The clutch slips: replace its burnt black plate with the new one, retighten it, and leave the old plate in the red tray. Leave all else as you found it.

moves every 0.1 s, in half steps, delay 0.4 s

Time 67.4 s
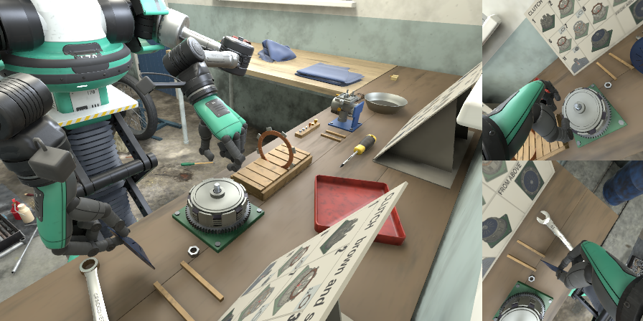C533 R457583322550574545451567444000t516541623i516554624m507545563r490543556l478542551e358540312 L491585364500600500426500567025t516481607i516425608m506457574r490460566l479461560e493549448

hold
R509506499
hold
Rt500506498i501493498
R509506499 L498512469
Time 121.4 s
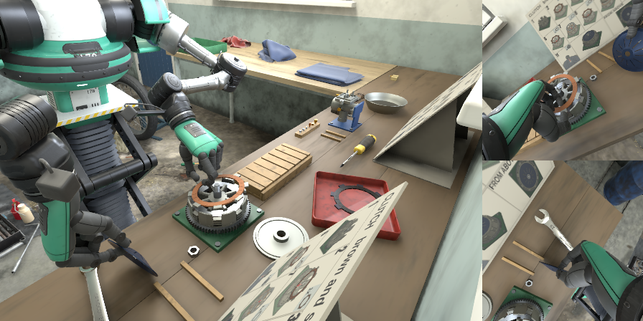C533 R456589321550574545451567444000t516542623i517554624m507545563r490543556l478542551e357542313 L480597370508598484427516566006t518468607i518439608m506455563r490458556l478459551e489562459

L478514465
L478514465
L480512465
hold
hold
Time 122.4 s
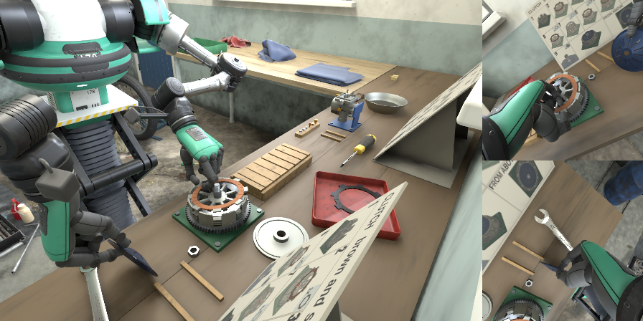C533 R456589321550574545451567444000t516542623i517554624m507545563r490543556l478542551e357542313 L480599370505598481426517566006t518468607i518439608m506455563r490458556l478459551e489562461

Lt500503500i500495500m500500501r500500501l500500501
Lt500501500i499496500m500501505r500500503l500500503
Lm500502507r500501504l500501503
Lt499501500m500502508r500502507l501502505
Li500499499m500500506l500501503
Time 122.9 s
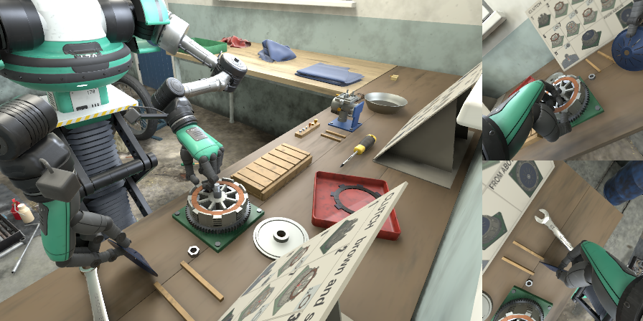C533 R456589321550574545451567444000t516542623i517554624m507545563r490543556l478542551e357542313 L480600370505598481426517565009t518471607i518438608m506455563r490458556l478459551e489563461

Lm500500504r500500503l500500503
L479502467m500500503r500500502l500500502
L479498467r500500502
L478492465
L478484465l501500501
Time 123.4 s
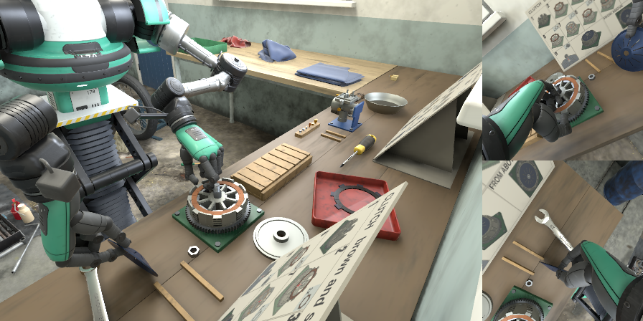C533 R456589321550574545451567444000t516542623i517554624m507545563r490543556l478542551e357542313 L480599370505598481426517566012t517472607i518434608m506456573r490460564l478460557e489562461

L479472463r500500501
L479464463497504507500
L477464462l500501501
L477470462
L477484462
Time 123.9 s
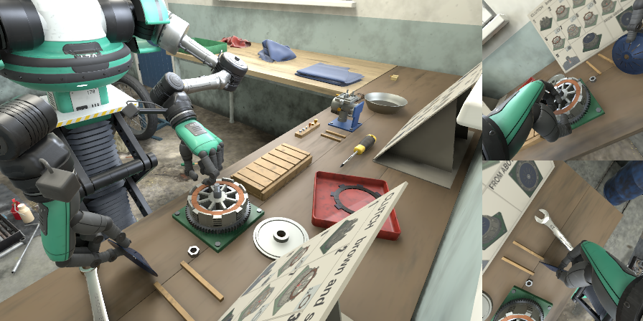C533 R456589321550574545451567444000t516542623i517554624m507545563r490543556l478542551e357542313 L480595370506598481426517565012t517473607i518434607m506457574r490460566l479460559e490561460

hold
hold
L480504461
L482502460t500503499i499497500
L497488455503504508500t500508500i499492500
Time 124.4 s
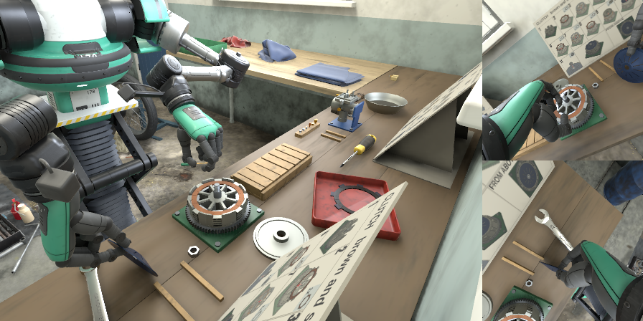C533 R456589321550574545451567444000t516542623i517554624m507545563r490543556l478542551e357542313 L480588370505598481426516565012t517473607i518434607m506457574r490460566l478461560e491559458

L516474448509504510500t500508500i499492500
L537480433511504511500t499506500e521462557
L555492423509502510500e520466554
L570504419507500509500
L577514416508500508500
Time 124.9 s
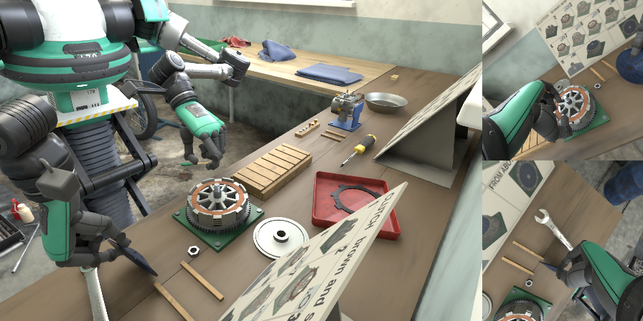C533 R456589321550574545451567444000t516542623i517554624m507545563r490543556l478542551e357542313 L484584368504599486426513566022t517479607i517427608m506457574r490460566l478461560e492556456

L583520414508500508500
L589526414507498509500
L593538420507496509500
L591552426508492508500
Rt500507498i501493498 L574574440508492508500e514506539
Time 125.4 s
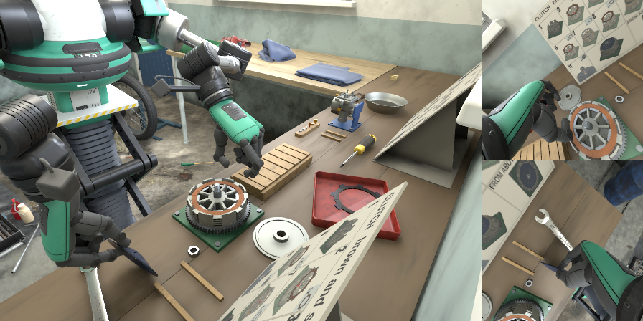C533 R456589321550574545451567444000t516542623i517554624m507545563r490543556l478542551e357542313 L502582358502600495426505567025t516481606i516425608m506457574r490460566l478461560e492551447

L554594456506492507500e518518555
L539606471504490506500
L527610479
L520606483
Rt501508497i501493497 L520594485505490504500
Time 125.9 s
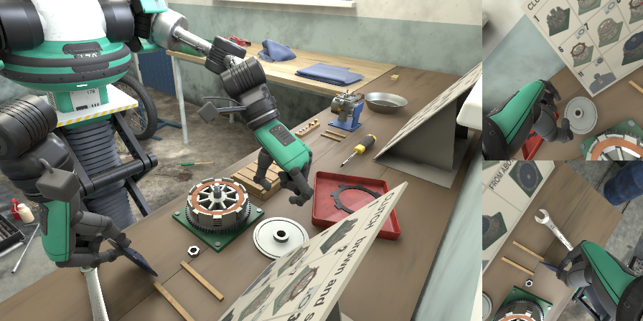C533 R456589321550574545451567444000t515542624i517554625m507545563r490543556l478542551e357542313 L521590345500600500426500567025t516482606i516425607m506457574r490460566l478461560e487547432

L522572485
hold
hold
hold
hold
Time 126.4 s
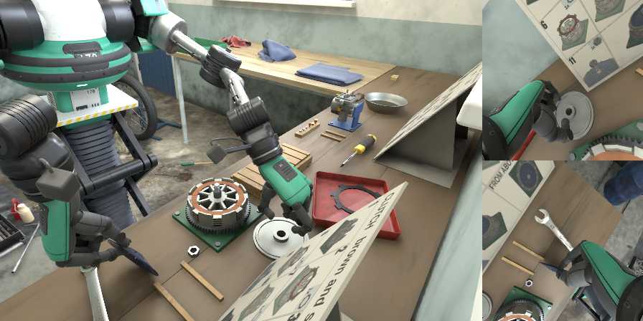C533 R456589321550574545451567444000t515542624i517554624m507545563r490543556l478542551e357542313 L522605345500600500425500567025t516482606i516425608m506457574r490460566l478461560e484553431

hold
L519542486
hold
hold
hold
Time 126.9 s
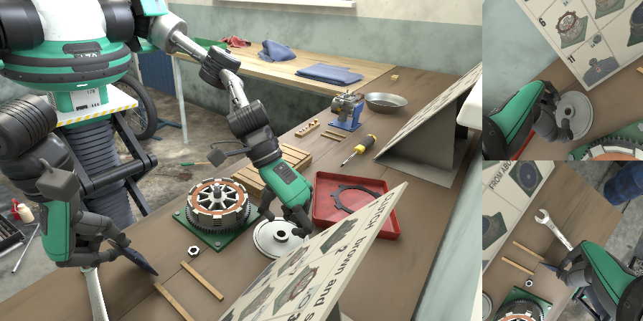C533 R456589321550574545451567444000t515542624i517554624m507545563r490543556l478542551e357542313 L522605345500600500425501566025t516482606i516425608m506457574r490460566l478461560e484553431

L523552486
L523564488
L523566488
L523562488
L524558491
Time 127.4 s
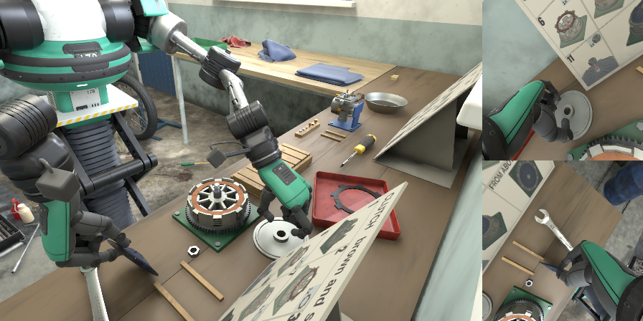C533 R456589321550574545451567444000t515542624i517554624m507545563r490543556l478542551e357542313 L522606345500600499425501566025t516482606i516425608m506457574r490460566l478461560e484553431

L524554491507490505500t500498500i500503500
L524548491t501496500i501505500
L522546490507490505500t501496500
L524544491t501497500i501505500
Li500505500
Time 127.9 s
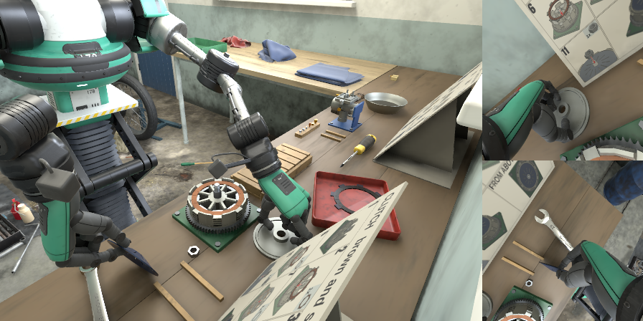C533 R456589321550574545451567444000t515542624i517554624m507545563r490543556l478542551e357542313 L522611345500600499425501567025t516481606i516425608m506457574r490460566l478461560e483555431

L524542489507492505500
Lt500497500i499500500
Lt500496500
Lt500497499i501504499m500500499r500500499l501499499
Lt501493498i502510497m500500497r500500497l501500497
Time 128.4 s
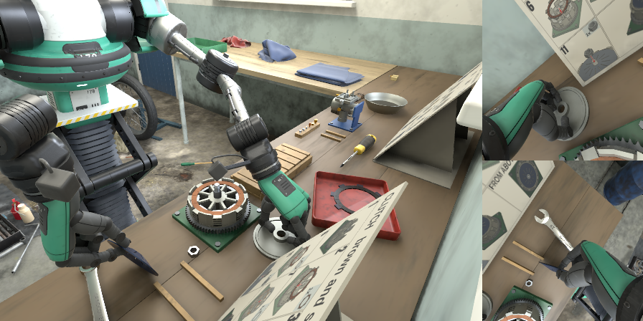C533 R456589321550574545451567444000t515542624i517554624m507545563r490543556l478542551e357542313 L522612345500600500425501566017t517477606i517432607m506457574r490460566l478461560e482555430

L524544491t501490496i502514494
Li502512495m500500497r500500497l501500497
Lt501488496i502513495m500500497r500500497l501499497
Lm500500497
Lm500500497r500500497l500500498
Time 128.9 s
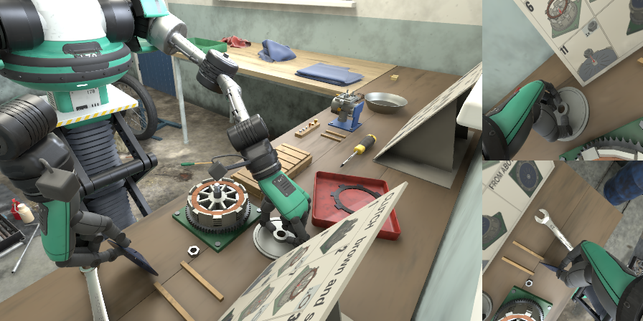C533 R456589321550574545451567444000t515542624i517554624m507545563r490543556l478542551e357542313 L522612345500600500426501567015t517475606i518434607m506457572r490460564l479461558e482555430

L524538491m500500497r500499497l500500498
L522528490
L521510487t501488495m500500497r500499497l500499498
L522492485
L520480485506492507500e550486587
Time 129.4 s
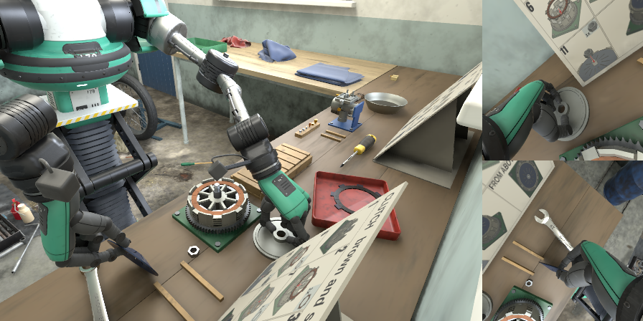C533 R456589321550574545451567444000t515542624i517554624m507545563r490543556l478542551e357542313 L522612345500600500426500567014t517475607i517434608m506457568r490460560l479460554e482555430

L519470482m500499498r500499499l500499499
L514466482
L505464483503494508500
L489472491m500499499r500499499
L463490499504496506500
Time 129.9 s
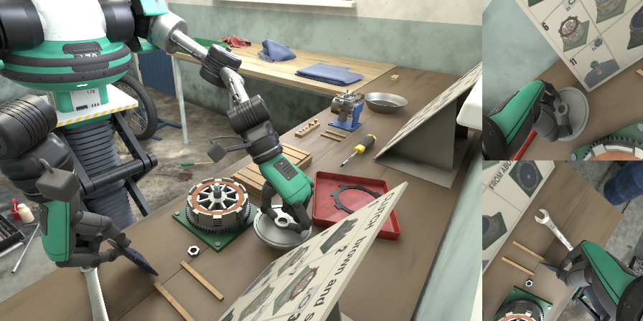C533 R456589321550574545451567444000t515542624i517554624m507545563r490543556l478542551e357542313 L522599345500600500425500566014t517475607i517434608m507456564r490459557l478459552e485550431

L445506507
L437516510501496507500e540516624
L433520508501498507500
L429520509
Rt502508497i501493498 L430518507
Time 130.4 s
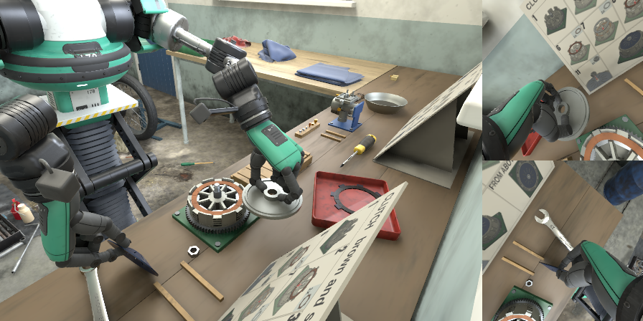C533 R456589321550574545451567444000t515542624i517554624m507545563r490543556l478542551e357542313 L515587348501600500425500567015t517474607i517434608m506455563r490457556l478459551e488548434

L433514504501500507500
L445520496
L467530486
L485532478
hold
